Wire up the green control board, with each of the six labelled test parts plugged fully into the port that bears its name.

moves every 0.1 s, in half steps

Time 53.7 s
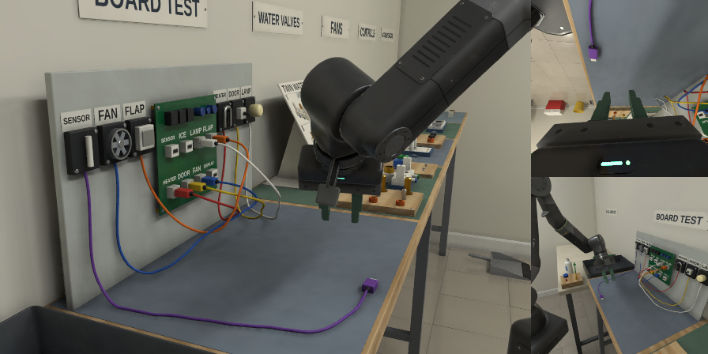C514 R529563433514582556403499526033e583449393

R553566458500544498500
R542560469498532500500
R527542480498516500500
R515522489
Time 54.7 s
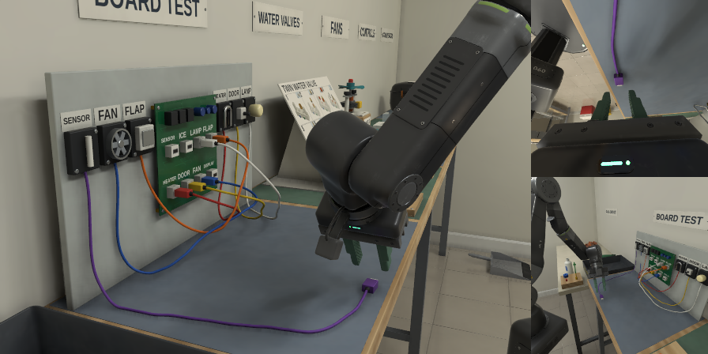C514 R539577426528582550412500548033e574453389

hold
hold
hold
R502510500
R502524500500502502500
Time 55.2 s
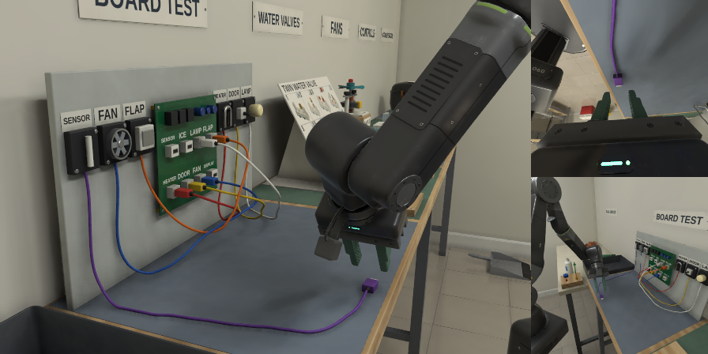C514 R539577426528582550412500548033e573454389

R502534500
R502536500
R502528500
R502516500500500500467
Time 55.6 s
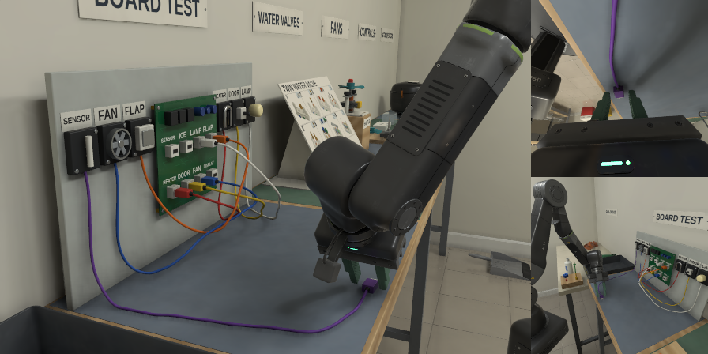C514 R539585426528582550413500549033e567457389

R502506500
hold
hold
R502496500
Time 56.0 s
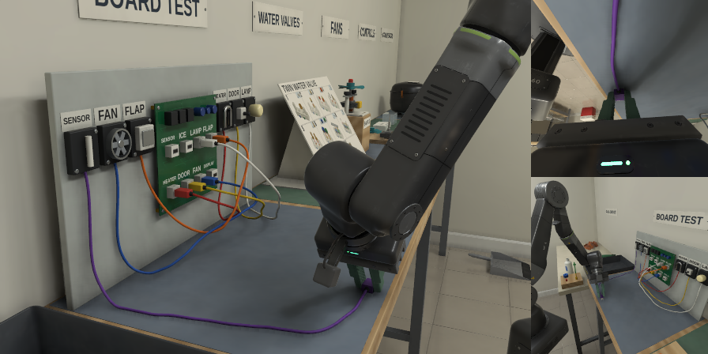C514 R539586426528582550413500549017e566458389

R502480500
R498456502500496500500
R483428507500480500500
R467412513500462500500
